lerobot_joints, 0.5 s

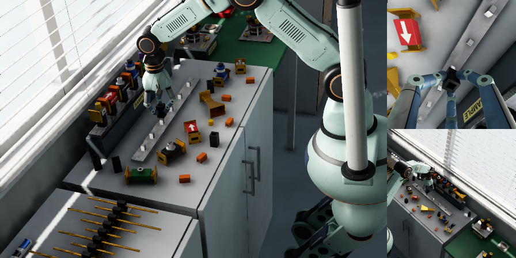R joints -6 33 84 -1 55 6, 550 57 76, 0 0 -100, 100 0 0, 23, tips 0 -19 145, 17 9 146, -18 10 146. Torso joints 272. Base. Camera -125 1326 1002, 33 -74 -58, -93 -35 -9
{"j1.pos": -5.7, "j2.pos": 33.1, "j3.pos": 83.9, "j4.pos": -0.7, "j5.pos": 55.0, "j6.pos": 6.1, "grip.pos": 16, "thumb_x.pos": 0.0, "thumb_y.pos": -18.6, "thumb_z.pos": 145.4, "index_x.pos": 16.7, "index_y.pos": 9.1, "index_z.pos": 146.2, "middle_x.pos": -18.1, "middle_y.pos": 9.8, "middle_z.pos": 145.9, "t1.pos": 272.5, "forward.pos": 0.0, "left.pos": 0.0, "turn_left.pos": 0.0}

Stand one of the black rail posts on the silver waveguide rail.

{"j1.pos": -5.5, "j2.pos": 34.3, "j3.pos": 84.7, "j4.pos": -0.6, "j5.pos": 52.2, "j6.pos": 5.1, "grip.pos": 6, "thumb_x.pos": 0.0, "thumb_y.pos": -10.0, "thumb_z.pos": 141.5, "index_x.pos": 2.5, "index_y.pos": 3.7, "index_z.pos": 139.1, "middle_x.pos": -4.2, "middle_y.pos": 3.5, "middle_z.pos": 139.8, "t1.pos": 272.5, "forward.pos": 0.0, "left.pos": 0.1, "turn_left.pos": 0.0}
